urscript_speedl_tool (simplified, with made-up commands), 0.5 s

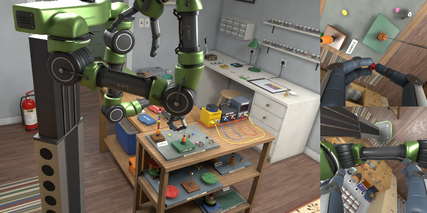R -65 205 879, -36 93 7, 91 37 -22, 126, tips 0 -75 145, 12 74 147, -12 74 147. L 170 866 1477, 5 100 -2, 85 -5 -53, 4, tips 0 11 129, 12 -10 131, -12 -10 131. Base. Camera 1884, 4 44 90, 100 -8 0

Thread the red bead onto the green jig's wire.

right: speedl(in_tool([0.000, 0.000, 0.000, 0.00, 0.00, 0.00]), a=5)
right: rq_move(0)
right: set_thumb([0.000, 0.000, 0.000])
right: set_index([0.000, 0.000, 0.000])
right: set_middle([0.000, 0.000, 0.000])
left: speedl(in_tool([0.083, 0.049, -0.142, 0.00, -0.01, 0.24]), a=5)
left: rq_move(255)
left: set_thumb([0.000, 0.000, 0.000])
left: set_index([0.000, 0.000, 0.000])
left: set_middle([0.000, 0.000, 0.000])
set_base([0.000, 0.000, 0.000])
